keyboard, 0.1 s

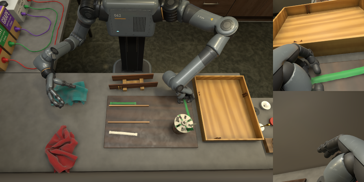R -334 757 322, 81 47 -37, -24 -32 -92, 96, tips 17 -13 122, 29 106 123, 6 107 125, -18 107 121. L 314 935 349, 7 89 -45, -95 -7 -29, 8, tips 18 -29 107, 26 -64 109, 6 -44 75, -13 -41 67. Base. Camera 945, 2 91 41, 100 -2 0

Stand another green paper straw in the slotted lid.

L> r2 x6
